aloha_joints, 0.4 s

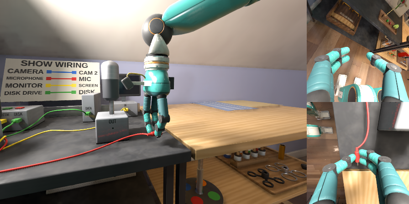R joints 138 65 -112 110 106 -64 63, 496 -158 822, 2 1 -100, 100 4 2, 6, tips 0 -13 145, 12 10 147, -12 10 147. L joints -24 27 -16 127 -6 -25 147, 237 236 547, 68 -18 -72, 23 -87 44, 40, tips 0 29 145, 12 -28 146, -12 -28 146. Torso joints 352. Base. Camera 178 -32 934, 93 -35 -12, -35 -94 0
[-0.419, 0.474, -0.274, 2.219, -0.102, -0.431, 2.561, 0.32, 0.000, 0.029, 0.145, 0.012, -0.028, 0.146, -0.012, -0.028, 0.146, 2.409, 1.137, -1.963, 1.918, 1.843, -1.120, 1.096, 0.05, 0.000, -0.013, 0.145, 0.012, 0.010, 0.147, -0.012, 0.010, 0.147, 0.352, 0.000, 0.000, 0.000]

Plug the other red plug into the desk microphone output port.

[-0.419, 0.474, -0.274, 2.219, -0.102, -0.431, 2.561, 0.32, 0.000, 0.029, 0.145, 0.012, -0.027, 0.146, -0.012, -0.028, 0.147, 2.420, 1.143, -1.954, 1.917, 1.855, -1.137, 1.090, 0.00, 0.000, -0.005, 0.142, 0.012, 0.004, 0.145, -0.012, 0.004, 0.145, 0.352, 0.000, 0.000, 0.000]
